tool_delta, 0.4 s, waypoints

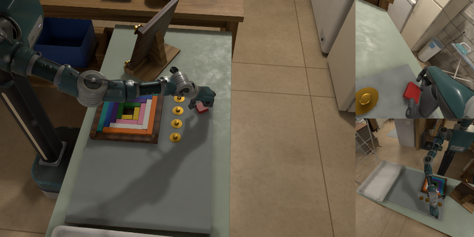R 95 1111 881, 1 100 0, 90 0 43, 30, tips 16 16 107, 16 78 108, 6 44 74, -10 41 66, -21 39 60. Base. Camera 1144, 0 81 59, 100 1 0

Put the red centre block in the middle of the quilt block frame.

R498500512500500500501t500500500i500500500m500500500r500500500l500500500 B500500500
